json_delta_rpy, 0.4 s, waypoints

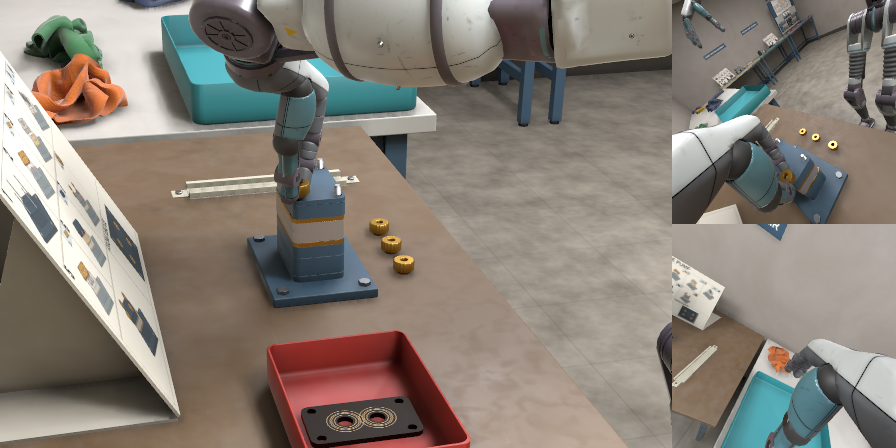R 545 -429 445, 0 0 -100, 100 0 0, 119, tips 21 -14 152, 30 130 154, 6 130 155. L 726 201 134, 1 -1 -100, 36 93 -1, 8, tips 21 -37 153, 24 -76 155, 9 -55 79. Camera 837 1342 585, -12 -91 -40, -99 13 1

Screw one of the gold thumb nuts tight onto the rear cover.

{"right": {"position": {"x": -0.4, "y": -0.5, "z": -0.1}, "rotation": {"roll": 0.1, "pitch": 0.0, "yaw": 0.0}}, "left": {"position": {"x": -1.7, "y": -1.8, "z": 0.5}, "rotation": {"roll": 0.6, "pitch": 0.8, "yaw": -22.4}, "grip": 0.08, "thumb": {"thumb_x": -0.4, "thumb_y": 0.5, "thumb_z": 0.2}, "index": {"index_x": -0.1, "index_y": -1.0, "index_z": 0.0}, "middle": {"middle_x": 0.0, "middle_y": 0.0, "middle_z": -0.1}}}
